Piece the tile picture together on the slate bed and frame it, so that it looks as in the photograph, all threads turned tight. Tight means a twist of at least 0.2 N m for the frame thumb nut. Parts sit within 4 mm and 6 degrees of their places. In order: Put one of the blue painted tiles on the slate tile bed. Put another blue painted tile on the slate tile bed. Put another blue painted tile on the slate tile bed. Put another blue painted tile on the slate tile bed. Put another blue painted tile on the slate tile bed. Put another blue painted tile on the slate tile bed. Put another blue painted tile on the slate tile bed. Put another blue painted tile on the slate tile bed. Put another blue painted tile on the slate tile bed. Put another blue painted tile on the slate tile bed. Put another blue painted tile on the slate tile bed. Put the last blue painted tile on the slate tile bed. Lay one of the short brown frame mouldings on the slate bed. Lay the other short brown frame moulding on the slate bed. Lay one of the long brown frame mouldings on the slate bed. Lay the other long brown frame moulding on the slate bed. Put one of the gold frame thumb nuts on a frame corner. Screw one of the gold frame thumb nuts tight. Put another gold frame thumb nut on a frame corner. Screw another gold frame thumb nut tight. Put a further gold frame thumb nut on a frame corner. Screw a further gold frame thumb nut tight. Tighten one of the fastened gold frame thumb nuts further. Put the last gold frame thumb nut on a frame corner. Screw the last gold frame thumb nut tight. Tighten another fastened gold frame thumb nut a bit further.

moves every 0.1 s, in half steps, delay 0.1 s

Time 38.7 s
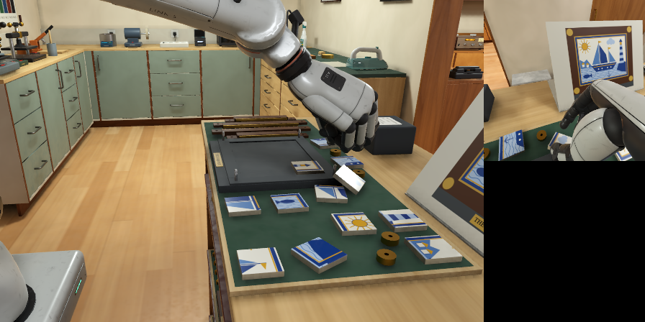C521 R555561436518586547588508453019t522538677i522594678m509562605r486557594l470555584e416488386

R532510464522502540500
R530526465525502540500
R525538471520502533500
R517538481514500523500
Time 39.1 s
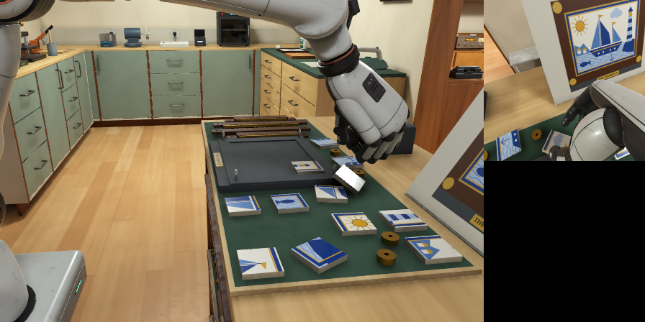C521 R560563430495580560580540454024t522535677i521598678m509562606r486557594l470555584e432493386

R507522490507500510500
hold
R497498497
hold
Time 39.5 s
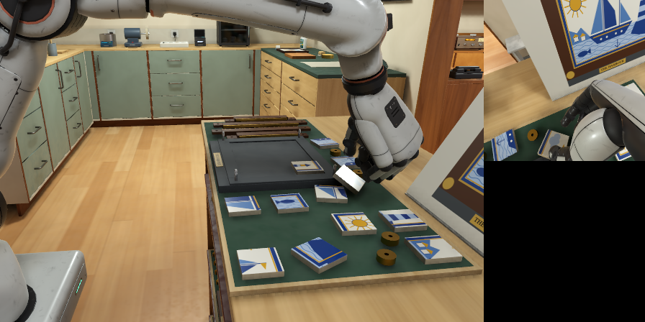C521 R562568428487574566575551457024t522535677i521598678m509562606r486557594l470555584e440497385

hold
hold
R502510517
R505522534501500501500
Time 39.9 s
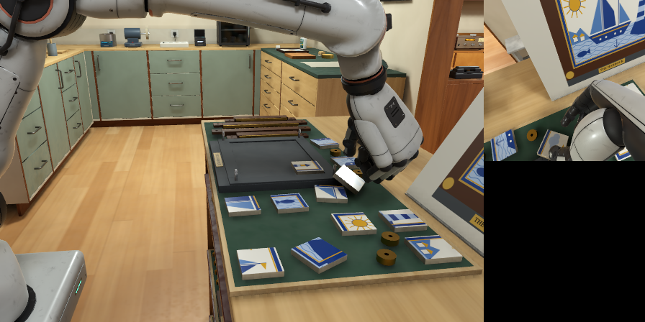C521 R563569428487575565575550457024t522535677i521598678m509562606r486557594l470555584e440497385

R498532535500498503500
R488534525
R486526514
R490514507t500504500i500496500
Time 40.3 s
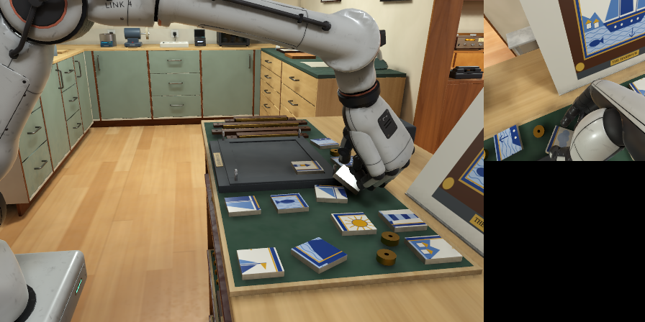C521 R562576435485574565575552458024t522535677i521598678m509562606r486557594l470555584e442498387

R494504500t500507500i500494500
Ri500494500
Rt500505500i500498500
Rt500507498i501491497m500500498r500500498l500500499
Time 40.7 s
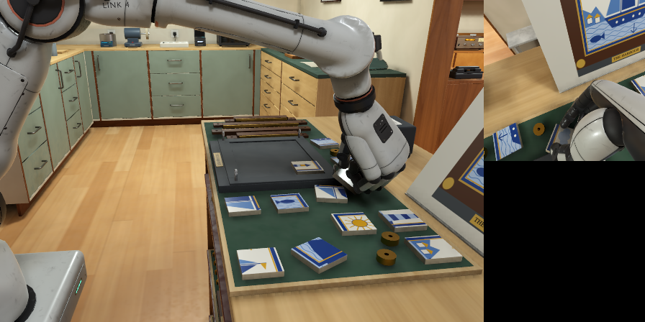C521 R561577435486574565575551458017t522540677i521594679m509562606r486557594l470555584e441498387

Rt501514496i502483495m500499495r500500496l501500496
Rt501517495i503480494r500500496
Rt501516496i502483496m500500495r500500496l501501496
R500496500t500510497i501489497m500500495r500500496l501501496
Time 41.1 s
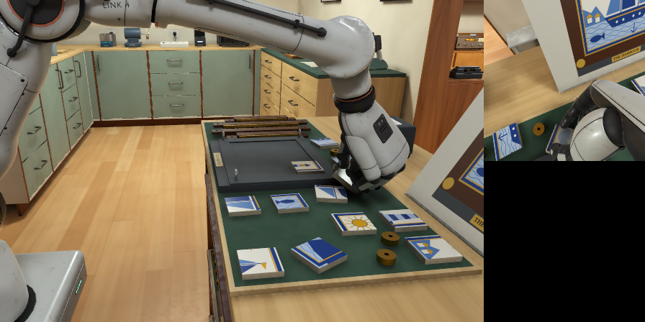C521 R561577435486574565575551458017t522539677i522594678m509561600r486557589l470556580e441498387

R503492497r500500496
R504486496t500509498m500500496r500501496l500501497
R502474496t501510498m500500496r500501496l500501497
R499466499500500497500t501512497i501489497m500500496r499501496l500501497
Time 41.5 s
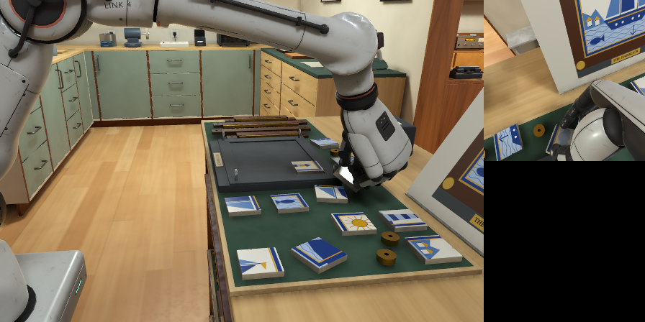C521 R562575435486574565575551458018t521538677i521593678m510562595r487557584l470557576e442498387

R494468500492500486500m500500496r499501497l500501497
R491476503485500473500i502489497m500501497r499501497
R489478505481502466500t501514497i502487497r500502498l500501498
R489478505478502463500t501517496i502484496m500502498l500501499
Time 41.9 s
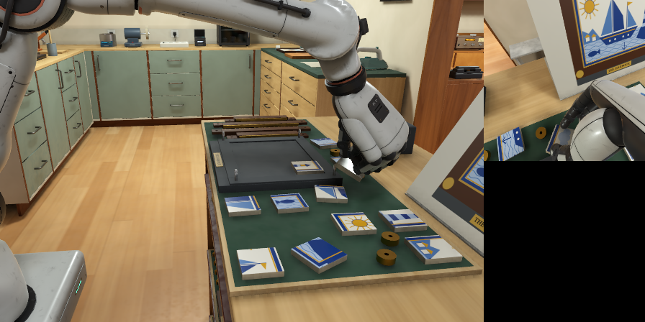C521 R562570435496580560581538455018t521539677i522593678m510562591r486558581l469558573e436495387

R490478504478500463500t502520495i503481495r500502499
R490482504481500466500t502521494i503478494r499502499
R490486504485500473500t502523494i503477493
R490488504489500480500t502524493i503476492
